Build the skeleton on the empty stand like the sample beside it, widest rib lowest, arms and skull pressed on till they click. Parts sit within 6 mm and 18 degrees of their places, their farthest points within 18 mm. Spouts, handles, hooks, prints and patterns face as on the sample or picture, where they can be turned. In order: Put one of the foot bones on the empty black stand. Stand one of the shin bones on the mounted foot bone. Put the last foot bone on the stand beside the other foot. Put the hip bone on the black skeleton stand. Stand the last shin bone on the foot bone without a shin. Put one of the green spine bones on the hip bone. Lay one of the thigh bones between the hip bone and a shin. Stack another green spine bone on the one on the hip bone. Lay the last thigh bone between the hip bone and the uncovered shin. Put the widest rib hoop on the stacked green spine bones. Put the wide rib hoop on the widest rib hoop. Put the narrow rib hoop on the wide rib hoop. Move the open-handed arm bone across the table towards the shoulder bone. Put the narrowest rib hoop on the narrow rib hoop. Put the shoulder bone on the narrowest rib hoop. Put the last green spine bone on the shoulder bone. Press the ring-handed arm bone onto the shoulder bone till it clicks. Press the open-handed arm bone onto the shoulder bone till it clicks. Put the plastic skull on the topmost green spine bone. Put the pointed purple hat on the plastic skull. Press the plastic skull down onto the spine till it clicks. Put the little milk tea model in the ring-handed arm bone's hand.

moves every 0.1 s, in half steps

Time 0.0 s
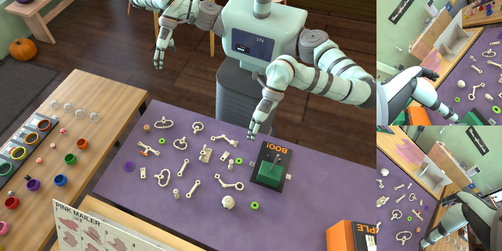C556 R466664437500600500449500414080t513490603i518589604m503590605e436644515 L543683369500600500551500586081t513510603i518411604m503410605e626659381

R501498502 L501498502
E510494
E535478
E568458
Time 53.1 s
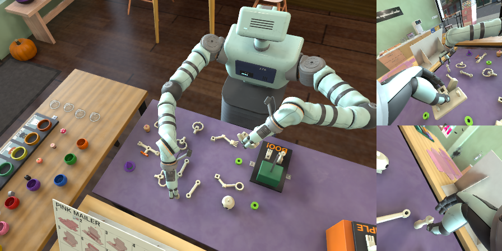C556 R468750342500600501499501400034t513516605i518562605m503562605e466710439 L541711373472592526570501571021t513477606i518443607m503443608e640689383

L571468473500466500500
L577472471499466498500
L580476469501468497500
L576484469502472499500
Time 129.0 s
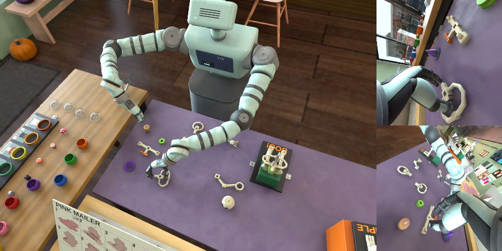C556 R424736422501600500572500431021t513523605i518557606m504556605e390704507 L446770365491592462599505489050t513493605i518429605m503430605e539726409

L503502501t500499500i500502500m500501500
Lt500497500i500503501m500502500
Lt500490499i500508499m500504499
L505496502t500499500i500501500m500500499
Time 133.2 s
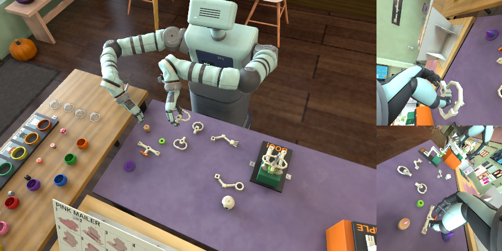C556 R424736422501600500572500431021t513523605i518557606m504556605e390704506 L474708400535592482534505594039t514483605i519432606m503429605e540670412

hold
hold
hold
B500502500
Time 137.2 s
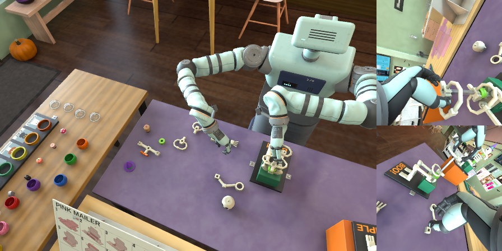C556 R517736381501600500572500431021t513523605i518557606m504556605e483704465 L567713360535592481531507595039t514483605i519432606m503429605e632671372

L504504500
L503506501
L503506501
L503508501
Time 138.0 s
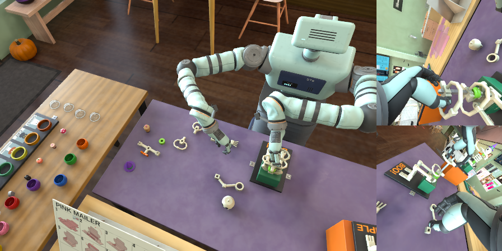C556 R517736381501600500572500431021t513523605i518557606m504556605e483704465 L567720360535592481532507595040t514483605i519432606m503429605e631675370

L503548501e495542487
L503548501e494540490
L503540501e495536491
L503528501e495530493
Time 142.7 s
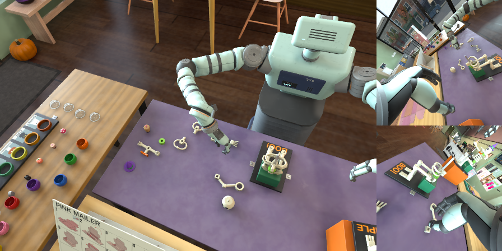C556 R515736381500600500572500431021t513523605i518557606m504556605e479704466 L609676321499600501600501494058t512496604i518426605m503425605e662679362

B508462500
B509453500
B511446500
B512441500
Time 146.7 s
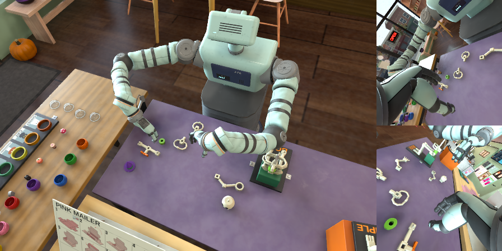C556 R442736397501600500572500431021t513523605i518557606m504556605e407704481 L493717370481598492549503413058t512496604i518426605m503425605e564714379

L479542540498534507500
L480542542498534507500
L480542544498534507500
L483542545498534507500
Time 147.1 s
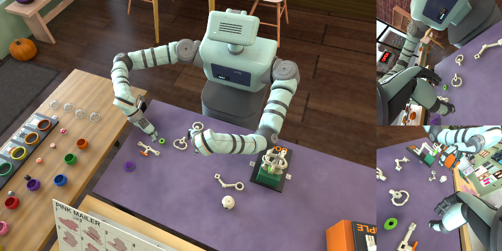C556 R442736397501600500572500431021t513523605i518557606m504556605e407704481 L487728381474596498521503402058t512496604i518426605m503425605e558721382

L483544545500534506500
L481546546501532508500
L482548548501532508500e476524522
L481550550500534506500e479514517
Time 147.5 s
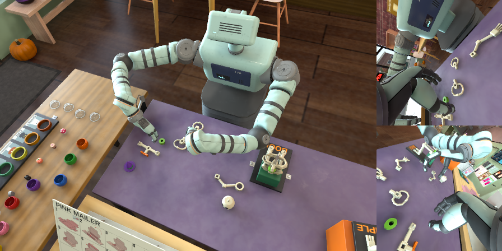C556 R442736397501600500572500431021t513523605i518557606m504556605e407704481 L482739391469595505495504400058t512496604i518426605m503425605e554728387

L479552553500534506500e479510517
L478558555503534507500e479510517
L476560556503532507500e472512523
L478560553502528506500
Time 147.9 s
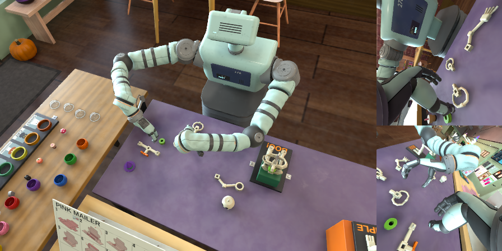C556 R442736397501600500572500431021t513523605i518557606m504556605e407704481 L477751402467593514472505404058t512496604i518426605m503425605e549730391

L480554548502522506500
L486542537501514504500
L492528524501508502500
L499516513
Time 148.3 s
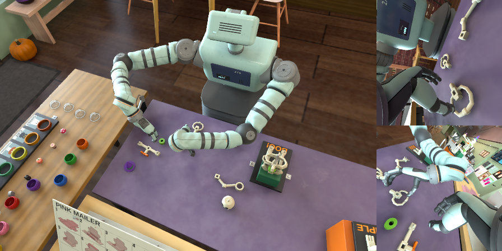C556 R442736397501600500572500431021t513523605i518557606m504556605e407704481 L472763412467592521457505410058t512496604i518426605m503425605e544735397

L502506506
hold
L503496501
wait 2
L503512501t500495500i500506500m500505500
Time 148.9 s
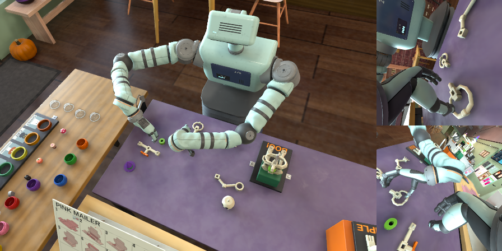C556 R442736397501600500572500431021t513523605i518557606m504556605e407704481 L472764412467592521457505410058t512496604i518426605m503425605e544736398

L503526501498502501500
L504524500t500495500m500505500
L504518499t500498500m500501500
L503510501t500492500i500506500m500503500
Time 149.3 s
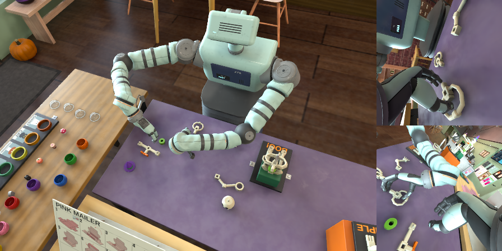C556 R442736397501600500572500431021t513523605i518557606m504556605e407704481 L472770412467592521457504410048t513491605i518431605m503430605e544739399

L503504501t500498500i500502500m500501500
Li500499500
Lt500502500
Lt500502500i500498500
Li500499500
Lt501502500
hold
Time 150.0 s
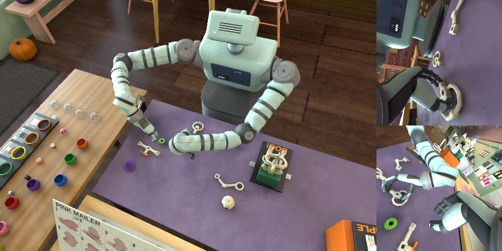C556 R442736397501600500572500431021t513523605i518557606m504556605e407704481 L472771412467592520457504410046t512490604i518431605m504432605e544739400

Lt501498500i500507500m500497500
Lt502489500
Li500507500m500498500
Li500507500
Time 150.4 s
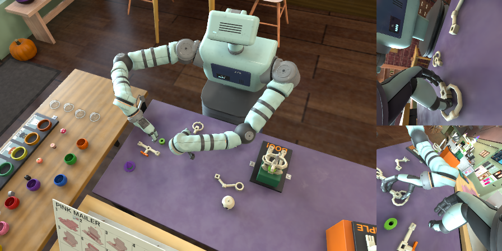C556 R442736397501600500572500431021t513523605i518557606m504556605e407704481 L472770412467592520457504410042t513487605i518435606m503429605e544739400

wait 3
Lt502492499
hold
hold
Rt500495500i500505500m500505500 L503484501
Rt500492500i500507500m500507500 L504468500500498500500
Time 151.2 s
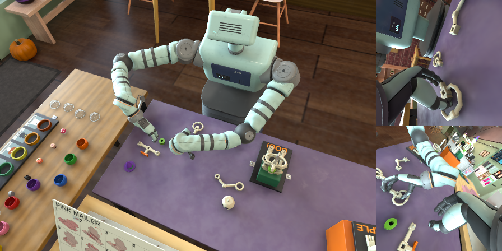C556 R442736397501600500572500431021t513523605i518557606m504556605e407704481 L472770412467592521457504410042t513487605i518435606m503429605e544738399

L505456502500496500500
R505498502 L505452502500492500500
R521504498500506500500 L508448499499488498500
R538514492500514500500 L509444496499486498500
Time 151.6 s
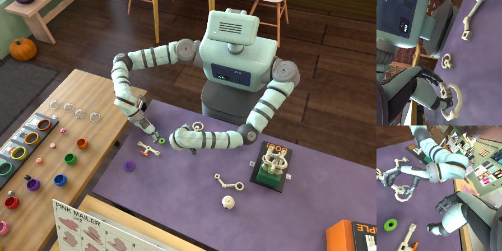C556 R443737397501600500572500430035t513515605i518563606m504563605e407704481 L473761412466592519461504408042t514486605i519435606m503429605e545735396

R550520490500522500500 L514430492499482498500
R558524491500528500500 L522416490499476496500
R562524489498532501500 L530408484499470496500
R560522490498536501500 L537408479500466496500
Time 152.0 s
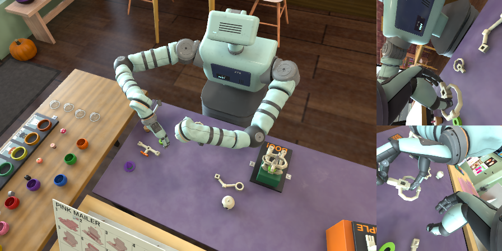C556 R455743394500600500555500417035t513515605i518563606m504563605e408706477 L477742409466593510480503402042t514486605i519435606m503429605e551727388

R557522491500536500500 L542414475500464494500e540466465
R554522490500536500500 L546422474500464494500
R552522491500538500500 L549432471500464494500
R550520492498538501500 L550438468502464495500
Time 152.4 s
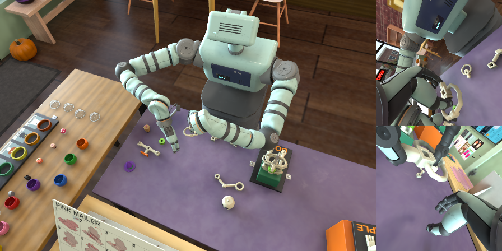C556 R465748392500600500533500406035t513515605i518563606m504563605e411708469 L485727403468595501505503400042t514486605i519435606m503429605e562719380

R550520492498536501500 L552444467502466495500
R550520492500536500500 L554450467502466493500
R552520491500538500500 L554454467502464493500
R552520491500538500500 L554458467500464496500
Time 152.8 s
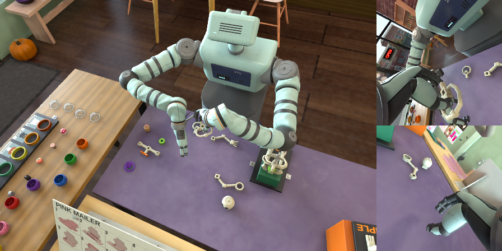C556 R478754389500600500502500400035t513515605i518563606m504563605e417711457 L498715394474596493535503407042t514486605i519435606m503429605e575712375

R554522490500536500500 L555462464502464495500
R558524489500536500500 L555464464502464495500
R558524491500534500500 L554466467502464495500
R557524491499530498500 L555470464502464495500
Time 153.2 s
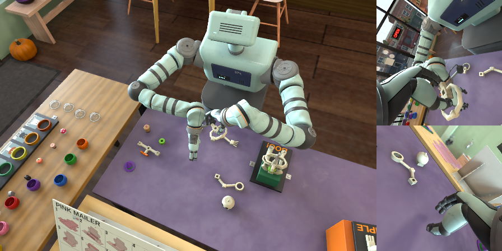C556 R490760387500600501475500403035t513515605i518563606m504563605e429713443 L510707386480597488560503420042t514486605i519435606m503429605e590706374

R548520492497524499500 L555474464504464494500e557486504
R538514494498516501500 L555478464504466494500
R523508498500508500500 L557482463502466495500
R509502501 L557486463503464497500
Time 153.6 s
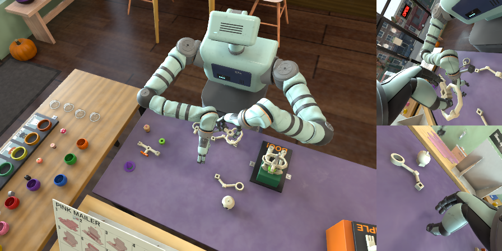C556 R498764385500600500463500407035t513515605i518563606m504563605e438715435 L523703377487598486580502440042t514486605i519435606m503429605e604702375

L557488463505464496500
L556492462505464496500
L558498461505464496500
L560502460505464496500
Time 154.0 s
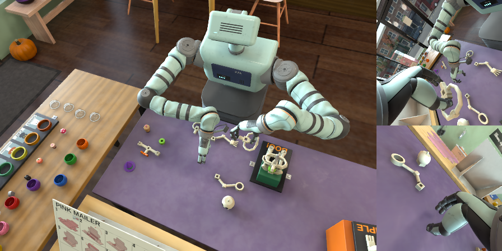C556 R499764385500600500463500407035t513515605i518563606m504563605e438715435 L536702368493599488593502464042t514486605i519435606m503429605e617699380

L560506460505464496500
L560510460503464497500
L560514460504464499500
L562518459506464498500
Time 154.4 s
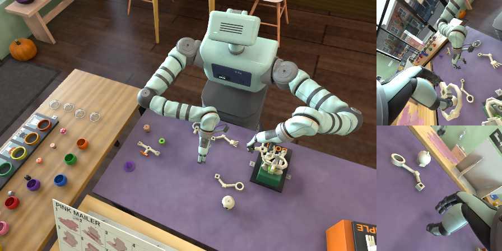C556 R499764385500600500463500407035t513515605i518563606m504563605e438715435 L550705358498600490600502491042t514486605i519435606m503429605e630698386

L563524457506464498500e540508527
L565528456504464499500e539512528
L566534455504464499500e537506531
R501496502 L566540455506464500500
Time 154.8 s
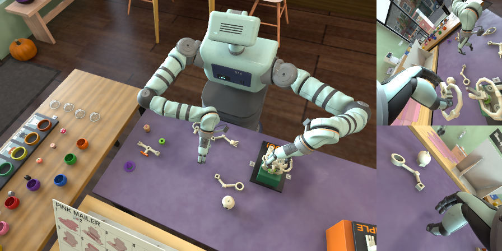C556 R499764385500600500463500407035t513515605i518563606m504563605e438715435 L565712348500600495598501519042t514486605i519435606m503429605e640699394

L565548458504466500500
L560552460504468499500
L546550470502474499500
L531544480502482499500
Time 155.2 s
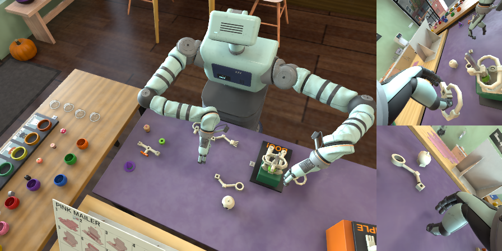C556 R499764385500600500463500407035t513515605i518563606m504563605e438715435 L577722340501600498592500540042t514486605i519435606m503429605e646699400

L521540488502486499500
L515536494500488500500
L510534498500490500500
L506530500500492500500
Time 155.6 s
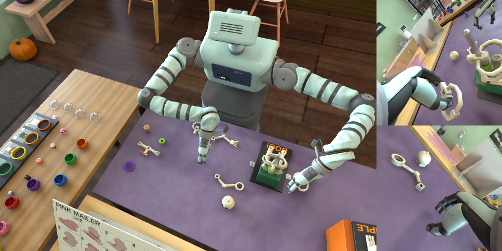C556 R499764385500600500463500407035t513515605i518563606m504563605e438715435 L582733337501600500586500550042t514486605i519435606m503429605e648701402

L503520501
L499508503500498500500
hold
hold
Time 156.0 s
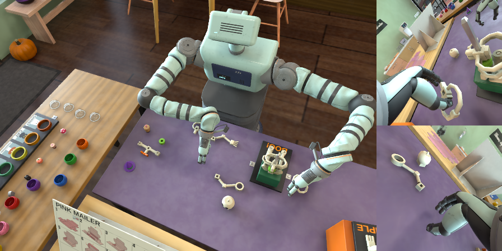C556 R499764385500600500463500407035t513515605i518563606m504563605e438715435 L582736336500600500585500552042t514486605i519435606m503429605e649702403

hold
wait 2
R495498504 L497496503
hold
L498496505
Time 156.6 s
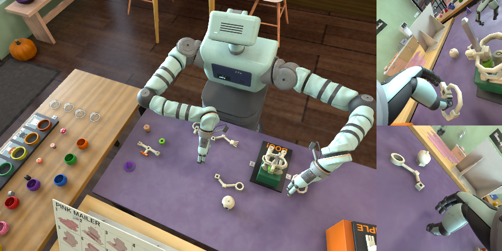C556 R498764385500600500463500407035t513515605i518563606m504563605e438715436 L582736336500600500585500552042t514486605i519435606m503429605e649702403

hold
hold
hold
B492500500
B477499500
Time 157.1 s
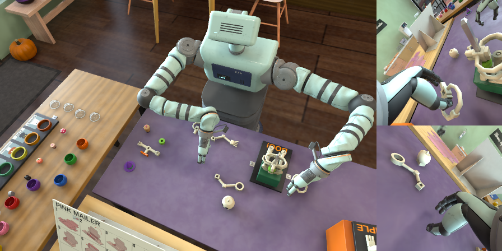C556 R498765385500600500463500407035t513515605i518563606m504563605e438715437 L582737337501600500585499552042t514486605i519435606m503429605e649702404

B462499500
B453499500
B450499500
B454499500
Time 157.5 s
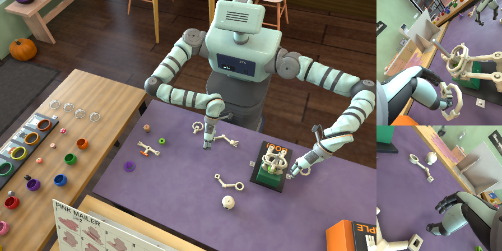C556 R505764402500600500463499407035t513515605i518563606m504563605e446715454 L588735353500600500585500552042t514486605i519435606m503429605e657701422

B465499500
B480500500
hold
hold
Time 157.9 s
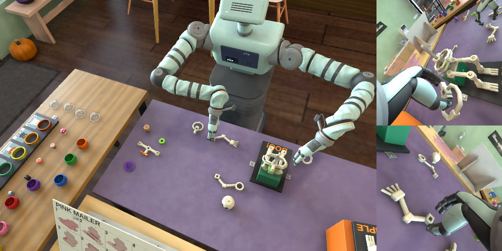C556 R510764414500600500463500407035t513515605i518563606m504563605e450716464 L594736366500600500585500552042t514486605i519435606m503429605e660703430

R498498501
hold
hold
hold
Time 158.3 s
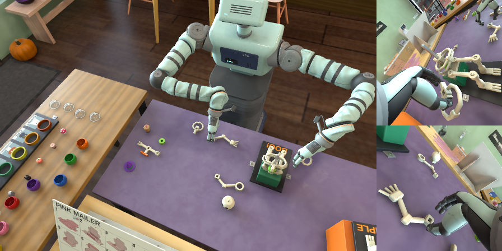C556 R510764413500600500463500407035t513515605i518563606m504563605e449715464 L593736364500600500585500552042t514486605i519435606m503429605e660702431

hold
hold
hold
hold
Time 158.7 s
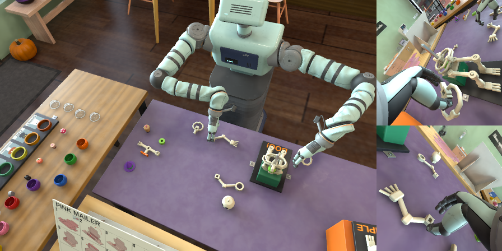C556 R510764413500600500463500407035t513515605i518563606m504563605e449715464 L593736364500600500585500552042t514486605i519435606m503429605e660702431

L491482504497494499500
L479470502495488498500
L471462498490484495500
L469460497489480494500
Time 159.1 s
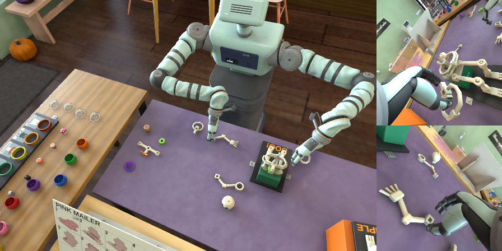C556 R510764413500600500463500407035t513515605i518563606m504563605e449715464 L590732364502600497582500557042t514486605i519435606m503429605e659700429

L467456498488476492500
L468456499486474490500
L468458499486472490500
L467460498488472490500
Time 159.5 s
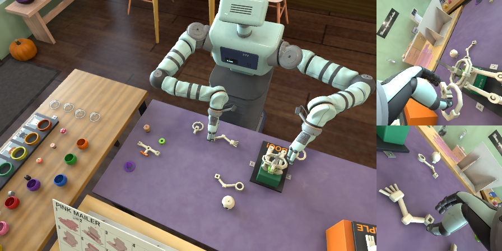C556 R510764413500600500463500407035t513515605i518563606m504563605e449715464 L583723362511599488568501574042t514486605i519435606m503429605e653698424

L465462498488472490500
L465462498488472490500
L463462497489472487500
L460460496491472486500
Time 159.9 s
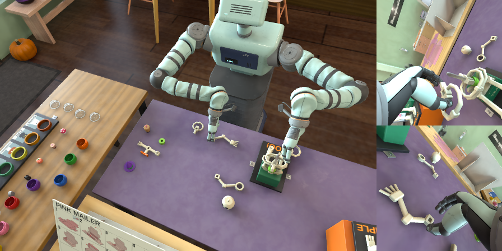C556 R510764413500600500463500407035t513515605i518563606m504563605e449715464 L575715361523596483550503586042t514486605i519435606m503429605e642697415

L460464496491474488500
L460472496492478490500
L464488496495484491500
L476506498497490493500
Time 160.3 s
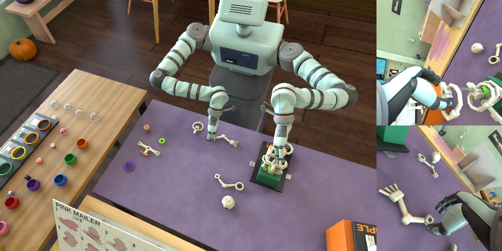C556 R510764413500600500463500407035t513515605i518563606m504563605e449715464 L567710359534593483535504593042t514486605i519435606m503429605e629693408

L487510501
L496504501
L500500504
hold
